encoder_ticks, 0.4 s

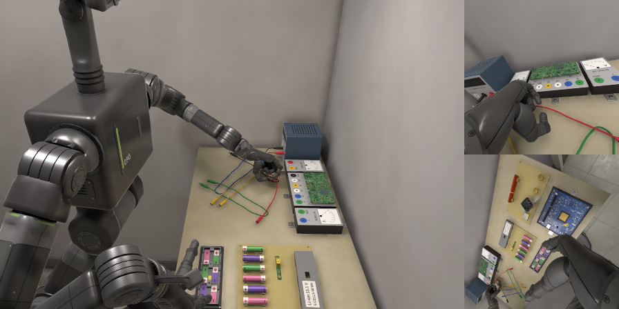R joints -11 49 30 133 91 -95 120, 301 -264 252, 19 94 -29, 23 -33 -92, 96, tips 15 -12 123, 21 106 124, 4 106 125, -13 107 122, -28 104 102. L joints -11 62 -17 119 9 -48 90, 408 352 57, 31 -25 -92, -85 -51 -15, 10, tips 17 -30 106, 18 -65 108, 6 -44 74, -10 -40 66, -21 -39 59. Torso joints 374. Base. Camera 441 -748 835, -13 84 -52, 99 16 1
1920,2608,2394,3561,3084,963,3415,96,15,-12,123,21,106,124,4,106,125,-13,107,122,-28,104,102,1922,2754,1857,3401,2145,1500,3078,10,17,-30,106,18,-65,108,6,-44,74,-10,-40,66,-21,-39,59,374,0,0,2048

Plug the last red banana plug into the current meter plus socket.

1920,2608,2394,3561,3084,963,3415,96,15,-12,123,21,106,124,4,106,125,-13,107,122,-28,104,102,2126,2807,1635,3363,2433,1670,2759,10,18,-30,106,18,-65,108,6,-44,74,-10,-40,66,-22,-39,60,374,0,0,2048
